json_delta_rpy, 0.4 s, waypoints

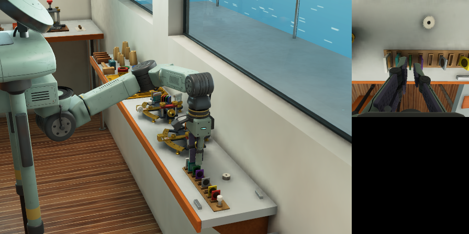R 598 -336 69, 0 0 -100, -9 -100 0, 12. Base. Camera -29 -1547 776, 38 84 -38, 91 -41 1

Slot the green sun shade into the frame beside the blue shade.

{"arm": {"position": {"x": -0.3, "y": 0.2, "z": -16.8}}}
